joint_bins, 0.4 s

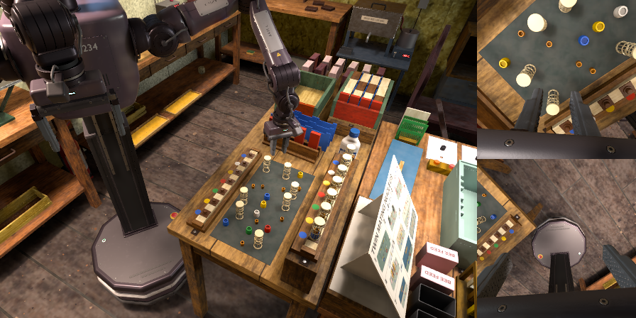R joints 165 0 -141 98 -24 67 -165, 443 -11 495, 0 0 -100, 0 -100 0, 110. L joints 0 110 -34 105 -53 12 96, 327 530 172, 0 -1 -100, -12 -99 1, 32. Torso joints 791. Base. Camera 986 46 864, -66 33 -68, 43 90 2

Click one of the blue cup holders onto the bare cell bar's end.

128 128 128 128 128 128 128 255 99 83 172 111 103 95 108 74 128 128 128 128
